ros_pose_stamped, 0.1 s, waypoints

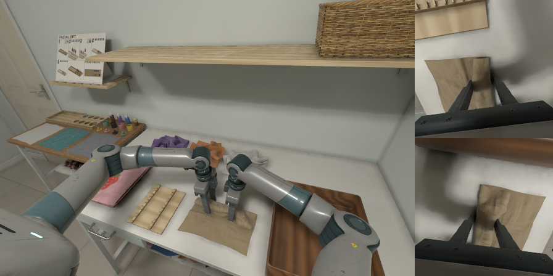R 611 -60 815, 0 9 -100, -100 1 0, 58. L 613 42 816, -1 -8 -100, 100 -1 0, 58. Base. Camera 101 -190 1533, 77 33 -54, 36 -93 -7
right_pose: {position: {x: 0.6112, y: -0.0599, z: 0.8151}, orientation: {x: -0.702, y: 0.711, z: 0.029, w: 0.032}}
right_gripper: {position: 0.0581}
left_pose: {position: {x: 0.6128, y: 0.0424, z: 0.8156}, orientation: {x: 0.711, y: 0.702, z: -0.032, w: 0.028}}
left_gripper: {position: 0.0579}
base: {forward: 0.0000, left: 0.0000, turn_left: 0.000}

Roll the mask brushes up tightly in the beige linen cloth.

right_pose: {position: {x: 0.6172, y: -0.0600, z: 0.8151}, orientation: {x: -0.702, y: 0.711, z: 0.027, w: 0.035}}
left_pose: {position: {x: 0.6188, y: 0.0423, z: 0.8151}, orientation: {x: 0.711, y: 0.702, z: -0.029, w: 0.031}}
base: {forward: -0.0004, left: 0.0000, turn_left: 0.000}
